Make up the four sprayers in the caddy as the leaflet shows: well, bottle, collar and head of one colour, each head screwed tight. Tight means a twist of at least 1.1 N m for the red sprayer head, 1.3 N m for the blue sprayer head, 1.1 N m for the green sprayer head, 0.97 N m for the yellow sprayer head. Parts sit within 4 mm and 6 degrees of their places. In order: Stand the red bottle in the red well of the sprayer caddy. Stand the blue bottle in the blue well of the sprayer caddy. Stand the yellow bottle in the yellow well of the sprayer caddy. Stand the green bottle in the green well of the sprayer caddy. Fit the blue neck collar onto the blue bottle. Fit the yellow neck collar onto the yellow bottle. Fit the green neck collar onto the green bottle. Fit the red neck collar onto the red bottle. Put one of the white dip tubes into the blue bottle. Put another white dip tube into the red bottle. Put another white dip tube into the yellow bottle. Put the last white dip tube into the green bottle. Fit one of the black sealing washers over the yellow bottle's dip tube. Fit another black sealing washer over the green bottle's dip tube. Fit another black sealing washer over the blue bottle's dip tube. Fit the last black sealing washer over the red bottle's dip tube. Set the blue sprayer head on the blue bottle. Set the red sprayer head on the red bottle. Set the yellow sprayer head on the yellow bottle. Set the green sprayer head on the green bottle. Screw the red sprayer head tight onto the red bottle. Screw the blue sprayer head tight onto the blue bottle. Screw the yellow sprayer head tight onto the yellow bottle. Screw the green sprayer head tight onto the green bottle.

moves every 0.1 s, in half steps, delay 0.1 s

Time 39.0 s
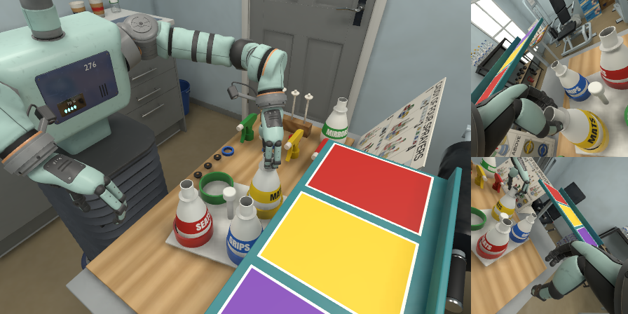C541 R449586322500600500597500475048t513509605i520570605m505570606e368574294 L520604372500600500481500598020t512479604i521446606m505446605e506579465

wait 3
Lt501492499i499505499m500503499
Lt500497500i499502500m500501500
Lt500501500i500499500m500499500
Lt500501500i500499500m500498500
Lt500502500i500498500m500498500
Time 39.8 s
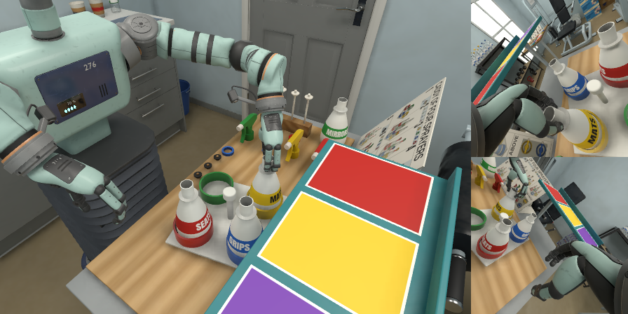C541 R448586322500600500597500475048t513509605i520570605m505570606e368574294 L519606372500600500481500598021t512480605i521446606m506445605e506580465

Lt500502500i500497500m500497500
Lt500505500i500492500m500494500
Lt500507500i500490500m500491500
Lt501504500m500493500
Li499496500
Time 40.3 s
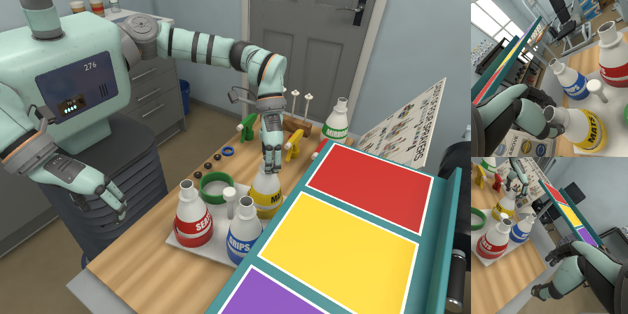C541 R449586322500600500597500475048t513509605i520570605m505570606e368574294 L520606372500600500481500598033t512484605i521438606m506439605e506580465

hold
hold
L498494504
L498476504
L502454506500498500500
L518440524500494500500
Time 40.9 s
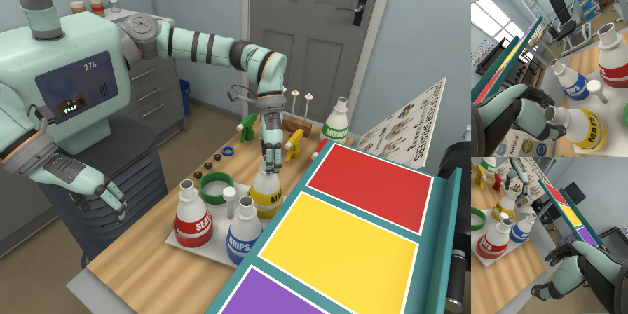C541 R449586322500600500597500475048t513509605i520570605m505570606e368574294 L519604372500600500482500598039t513486605i520434606m506435605e506579465

L536436543500486500500i500501500e504470521
L550446561500478500500
L558462569500470500500
L563472573500466500500
L564480575502466499500
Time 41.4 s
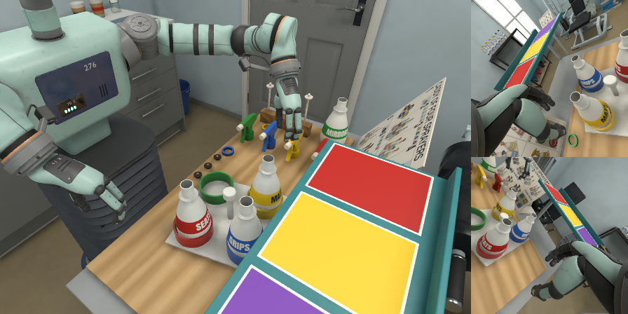C541 R449586322500600500597500475048t513509605i520570605m505570606e368574293 L530590384500600500465500594039t513486605i520435606m506435605e507571474

L565488577502466499500
L565492577500466500500
L565494577500466500500
L563498576502466499500
L563502576502464499500
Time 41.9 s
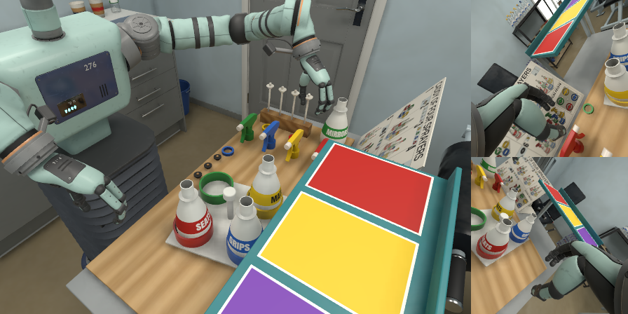C541 R449586322500600500597500475048t513509605i520570605m505570606e368574293 L549588405499600500437500578039t513486605i520435606m506435605e504566487

L564504575501464497500
L564508575501466497500
L563510573500466500500
L561514574500466500500
L559520571502468499500
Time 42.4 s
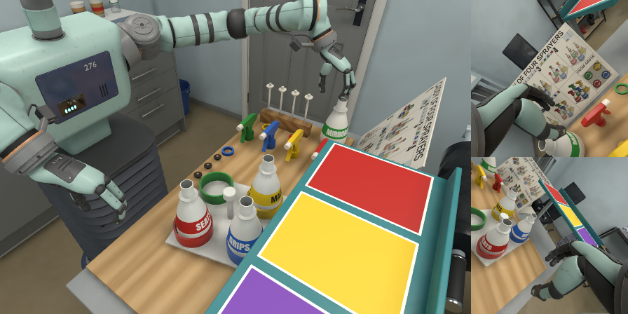C541 R449586322500600500597500475048t513509605i520570605m505570606e368574293 L567590426499600500415500552039t513486605i520435606m506435605e502565494

L553524561502474499500
L542528549501480497500
L524528529
L509524513502498499500
L501512504
